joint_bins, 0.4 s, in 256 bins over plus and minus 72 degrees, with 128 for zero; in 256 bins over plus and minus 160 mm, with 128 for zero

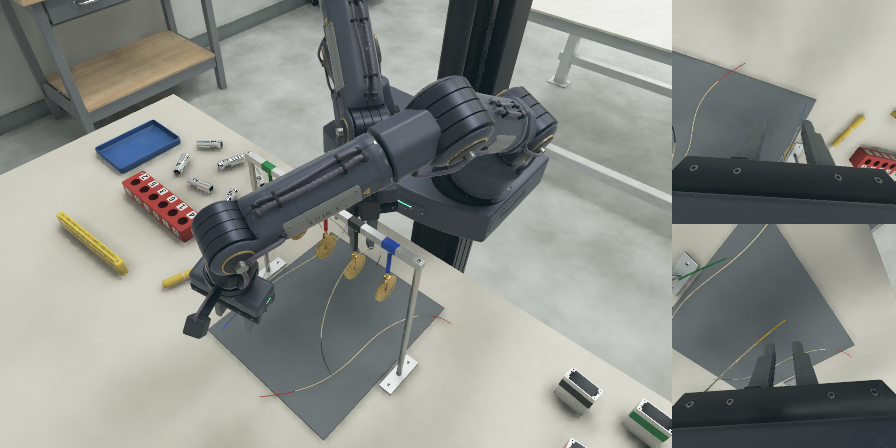R joints -50 44 -6 107 -20 34 5, 368 98 979, 15 13 -98, -83 56 -5, 20. L joints -8 62 10 48 -17 75 -145, 633 66 1002, -4 -20 -98, 29 -94 18, 42. Torso joints 576. Base. Camera 845 476 1654, -51 -47 -72, -68 73 0

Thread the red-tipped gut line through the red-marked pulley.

111 144 116 112 149 137 180 46 124 111 123 136 133 138 140 97 128 128 128 128
